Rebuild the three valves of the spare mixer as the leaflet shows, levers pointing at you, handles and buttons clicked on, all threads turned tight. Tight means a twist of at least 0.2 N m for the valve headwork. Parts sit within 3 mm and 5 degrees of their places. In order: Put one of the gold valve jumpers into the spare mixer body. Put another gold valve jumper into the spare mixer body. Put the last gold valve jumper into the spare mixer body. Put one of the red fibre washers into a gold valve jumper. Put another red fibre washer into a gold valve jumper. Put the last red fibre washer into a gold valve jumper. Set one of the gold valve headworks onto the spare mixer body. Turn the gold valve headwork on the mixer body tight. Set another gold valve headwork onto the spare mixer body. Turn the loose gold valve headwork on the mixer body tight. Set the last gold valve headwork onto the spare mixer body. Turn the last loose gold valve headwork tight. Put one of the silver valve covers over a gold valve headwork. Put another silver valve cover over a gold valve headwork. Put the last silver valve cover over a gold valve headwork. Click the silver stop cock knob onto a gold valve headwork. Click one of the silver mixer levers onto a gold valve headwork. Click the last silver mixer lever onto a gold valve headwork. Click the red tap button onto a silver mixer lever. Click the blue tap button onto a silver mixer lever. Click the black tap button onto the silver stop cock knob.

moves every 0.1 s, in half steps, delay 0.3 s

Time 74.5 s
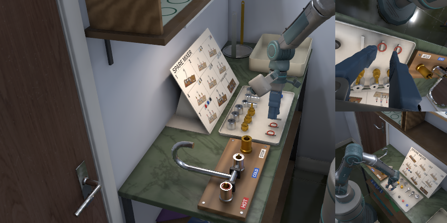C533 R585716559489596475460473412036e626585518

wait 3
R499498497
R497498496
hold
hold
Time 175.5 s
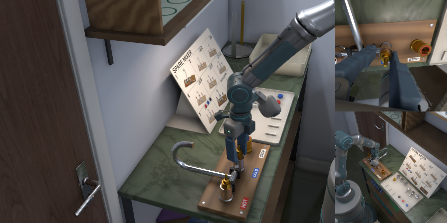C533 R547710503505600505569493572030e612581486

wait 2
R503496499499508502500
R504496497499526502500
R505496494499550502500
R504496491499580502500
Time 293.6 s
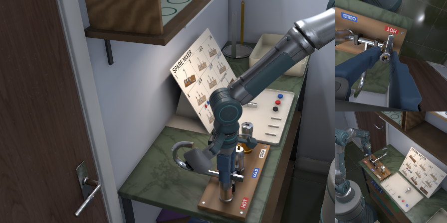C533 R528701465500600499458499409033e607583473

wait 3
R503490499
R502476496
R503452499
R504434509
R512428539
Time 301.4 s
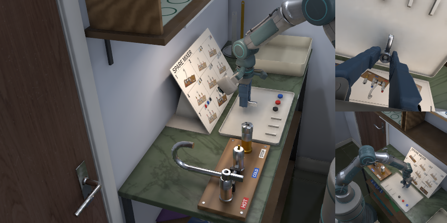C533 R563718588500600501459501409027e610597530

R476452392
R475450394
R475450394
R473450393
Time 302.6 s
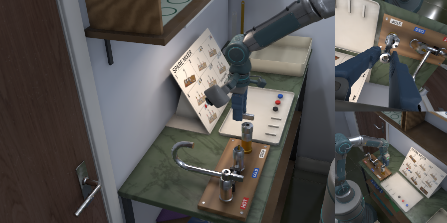C533 R547690524500600501459501409027e621578491

R487530442
R495540470
R499530488
R501514498
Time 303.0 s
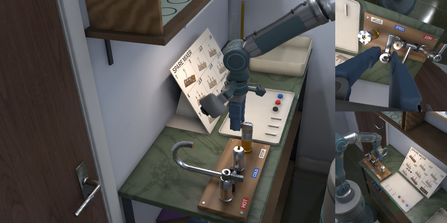C533 R542687505500600501459501409027e623577485

R503502499
hold
hold
hold
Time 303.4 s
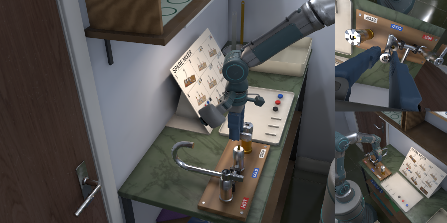C533 R541693503500600500459500409027e619578485

hold
hold
R504498502
hold
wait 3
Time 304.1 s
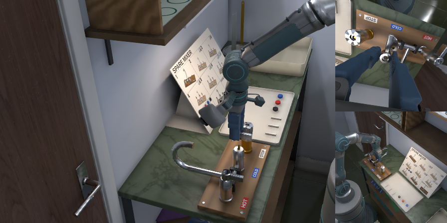C533 R541693503500600500459500409027e619578485

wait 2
R506500492
R508504484
R510506476
R510506476
R508508479
R506510487
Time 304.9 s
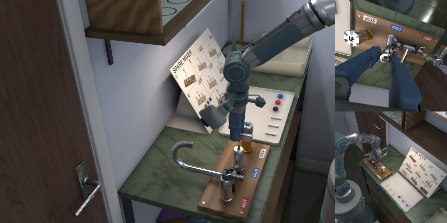C533 R542694502500600500459500409027e620578484

R505512494498500499500
R504512497
R503514499
R503516499
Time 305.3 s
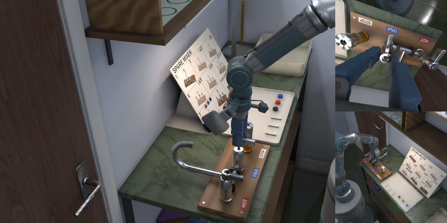C533 R543696498500600500459500409027e620578483

R503518499
R504520500
R503518499
R503514499
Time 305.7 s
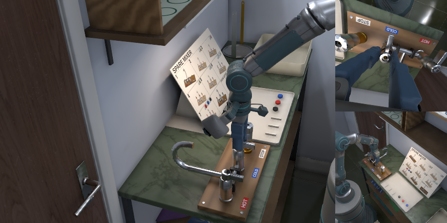C533 R543699498501600499459500409027e618579484

R503514499
hold
hold
R503506499
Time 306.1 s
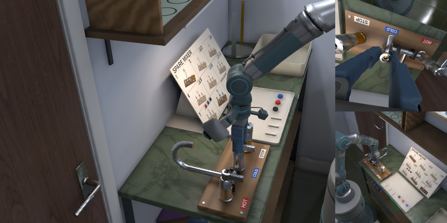C533 R543702498500600500459500409027e616579484

R503498499
R503494499
R503492499
hold
hold
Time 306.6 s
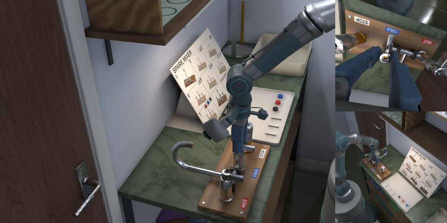C533 R543702498501600500459500409027e616579484

R503492499499500502510
hold
hold
R503494499500500500500
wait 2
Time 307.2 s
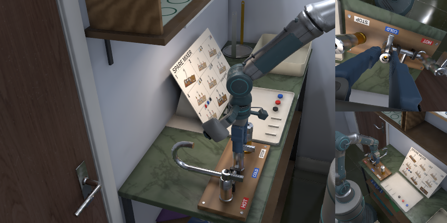C533 R543702498500600500459500409029e617579484

hold
hold
R504488497
R504476497
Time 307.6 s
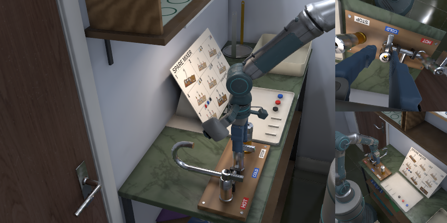C533 R543701498500600500459500409037e617579484

R504454502500498500500
R510440512500494500500
R527444540497482501500
R546460570495470502500
R557488591493460501500
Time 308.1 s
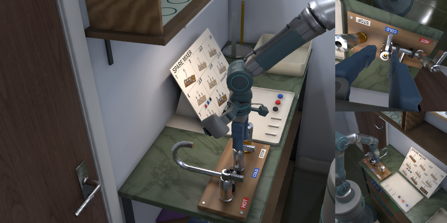C533 R543697497500600500459500409037e619578483

R559506597493458501500
R561518597493456501500
R562520596494456499500
R562522596496456500500
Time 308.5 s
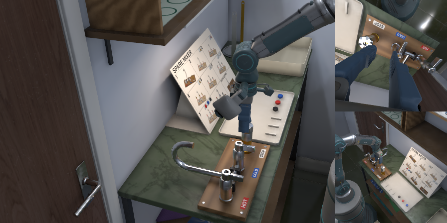C533 R550689509499600496476496403037e628576485

R561522597496458498500
R563520598495458497500
R563520598495456497500
R563522598496456496500
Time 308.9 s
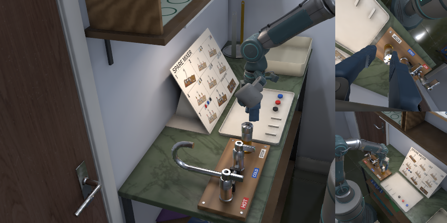C533 R562693529500600491507491401037e628576492

R561522597496456496500
R562522596496456496500
R564522597496456496500
R563522598498458495500
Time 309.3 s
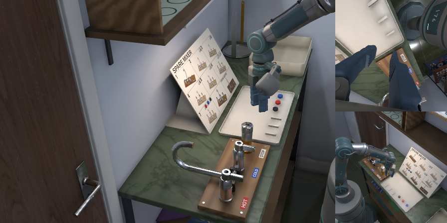C533 R574697548504599487536486408037e626579502

R560522599498458495500
R561522597497456492500
R563522598497456492500
R561526597499456493500
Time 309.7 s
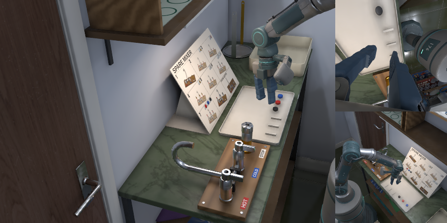C533 R586702568510598485561482423037e624584514

R557532591499460493500
R547540572501468494500
R532546552500476496500
R517540529502486496500
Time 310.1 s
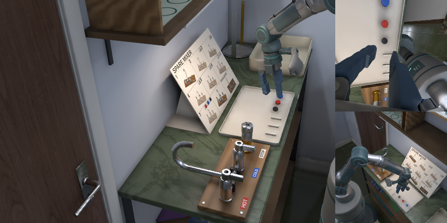C533 R598706587518597486580477445037e624590527

R505530512
R500514500503498499500
hold
R501498498
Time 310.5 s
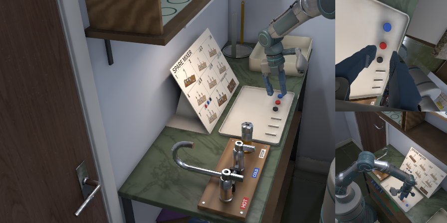C533 R605715599523597488588474460037e623597537

hold
hold
hold
hold
R497498496
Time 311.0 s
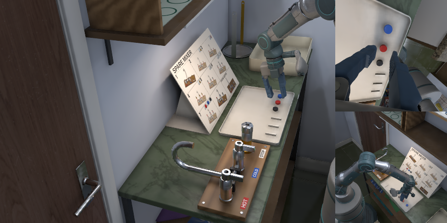C533 R605717599524597490588474461037e622597537

hold
hold
hold
R501498498500500500491
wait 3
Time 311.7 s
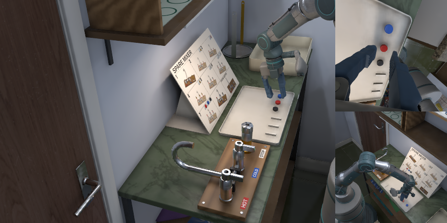C533 R605717599524597490588474461037e622597537

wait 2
R502506501
R502514505
R502524505
R502526505
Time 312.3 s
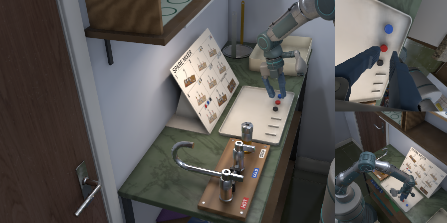C533 R605717599524597489588474461028e622598538

R502524501
R501518498
R499516497
R498516499
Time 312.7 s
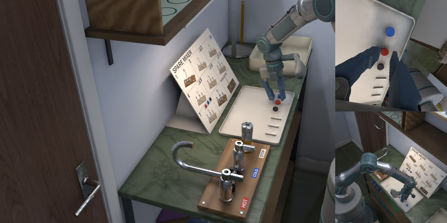C533 R605722601524597489588474461028e621600540

R498510499
hold
hold
hold
